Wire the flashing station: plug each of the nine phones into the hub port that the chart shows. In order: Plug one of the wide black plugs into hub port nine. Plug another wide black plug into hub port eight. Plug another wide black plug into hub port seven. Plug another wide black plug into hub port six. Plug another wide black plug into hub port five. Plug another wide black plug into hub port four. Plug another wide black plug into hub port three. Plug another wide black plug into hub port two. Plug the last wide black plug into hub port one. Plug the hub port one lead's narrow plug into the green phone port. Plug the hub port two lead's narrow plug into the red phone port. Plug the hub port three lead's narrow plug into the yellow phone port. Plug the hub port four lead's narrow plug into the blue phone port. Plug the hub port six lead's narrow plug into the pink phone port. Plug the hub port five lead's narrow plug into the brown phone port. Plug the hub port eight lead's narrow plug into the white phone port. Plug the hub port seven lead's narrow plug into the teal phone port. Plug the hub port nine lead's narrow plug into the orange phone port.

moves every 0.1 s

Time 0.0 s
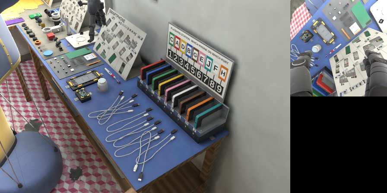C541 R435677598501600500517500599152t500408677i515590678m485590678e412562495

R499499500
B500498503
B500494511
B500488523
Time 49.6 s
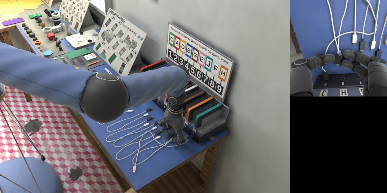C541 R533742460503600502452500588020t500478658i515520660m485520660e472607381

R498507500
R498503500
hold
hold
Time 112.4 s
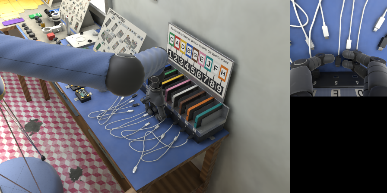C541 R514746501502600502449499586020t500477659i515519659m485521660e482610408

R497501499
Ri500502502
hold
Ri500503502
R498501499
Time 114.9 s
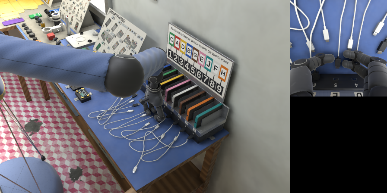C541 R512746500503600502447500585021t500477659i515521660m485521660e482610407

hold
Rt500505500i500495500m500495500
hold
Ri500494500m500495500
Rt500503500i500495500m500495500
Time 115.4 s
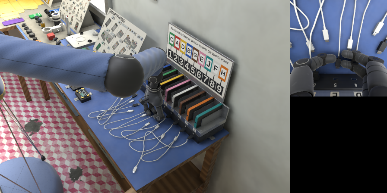C541 R512746500503600502447500585012t500482659i515516660m485517660e482610407

Rt500503500i500494500m500495500
Rt500499500i500494500m500499500
Ri500494500m500501500
Rt500500499i500498500m500499500
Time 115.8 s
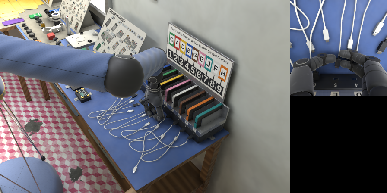C541 R512746500503600502447500585008t500482659i515510661m485516660e482610407

Rt500504498i500499498m500497499
hold
Ri500499499m500497499
hold
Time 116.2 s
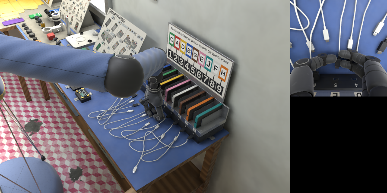C541 R512746500503600502447500585006t500483658i515510659m485515660e482610407

Rt500503499i500498499m500496499
Ri500499499
hold
hold
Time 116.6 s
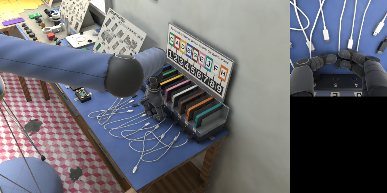C541 R512746500503600502447500585006t500483658i515510659m485515660e482610407

R500489499t500504498i500498499
R501480498500498500500
R501481498500492499500t500505498i500497499m500495498
R501490498499486498500m500494497e500493501
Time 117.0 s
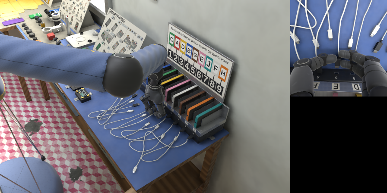C541 R513741499503600502441500580005t500484658i515509659m485515660e481608405

R502497498498485498500t500506497i500496498e502495503
R502500498499488498500t500507497m500493497
R501500498499493499500t500507496i500496498m500492497
Rt500508496i500496498
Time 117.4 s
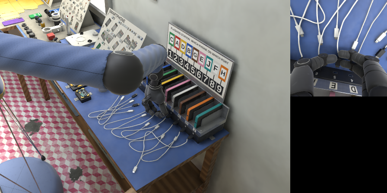C541 R514741498505600501430503571004t500484659i515507659m485515661e481606405

Rm500491496
Rt500509496i500495498
hold
hold
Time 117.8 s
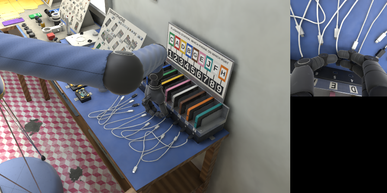C541 R514741498505600501430503571003t500485659i515506659m485516661e481606405

R499498499501506500500t500509495m500489495
R499498497501511501500
R499501496501512502500
R499504497501511502500
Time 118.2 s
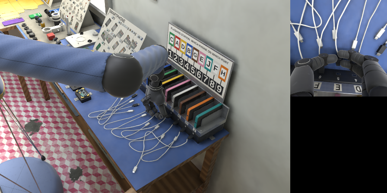C541 R514742497503600502440501580003t500485659i515506659m485516662e481607404

R499509498501507501500
R499511500e501506503
R499508500
R499502500
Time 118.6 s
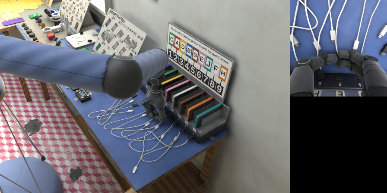C541 R514745497503600503444500583003t500485659i515506659m485515661e481609404

hold
hold
Ri500495497
R499501500t500506496i500499498m500493497
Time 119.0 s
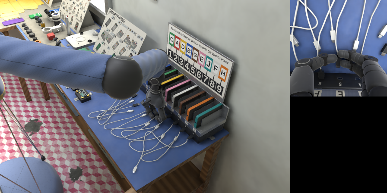C541 R514745497503600503444499583003t500485659i515506660m485515661e481609404

R499502500t500499498i500507500m500499498
R499503500t500495500i500513500m500503499
Rt500494500i500512501m500504500
Rt500494501m500505501
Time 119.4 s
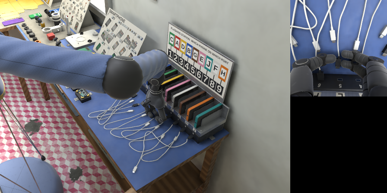C541 R514747497503600503444500583013t500482658i515516660m485517659e481609404

hold
Rt500496501m500501501
Ri500502501
Rm500499500
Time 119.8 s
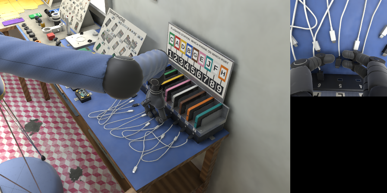C541 R514747497503600502444500583019t500478658i515519660m485520660e481609404

Rt500499501i500502501
hold
R498500500500502500500t500500501
R497500501500503500500i500502501
Rt500500501
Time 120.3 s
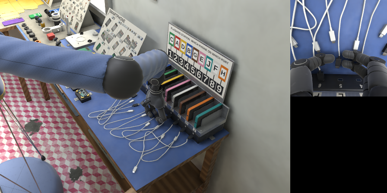C541 R514746497503600502446500584019t500478659i515519660m485520660e481609405

R498500501500501500500t500501501
hold
Rt500501500
hold
R498499500
R498498500
hold
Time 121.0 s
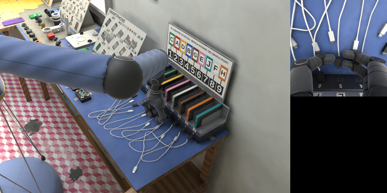C541 R514746497502600502446500584018t500479659i515520660m485520660e481610405

R498499500i500501501
R498500500
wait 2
Rt500505500i500495501m500495500
Ri500495500
Ri500495500m500495500
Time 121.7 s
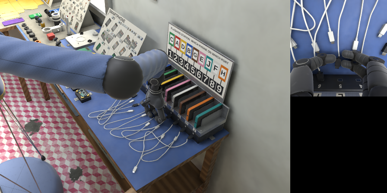C541 R514746497502600502446499584011t500482659i515517660m485517660e481610404

Rt500499500i500495500m500499500
Rt500498500i500495500
Ri500495500
Ri500495500
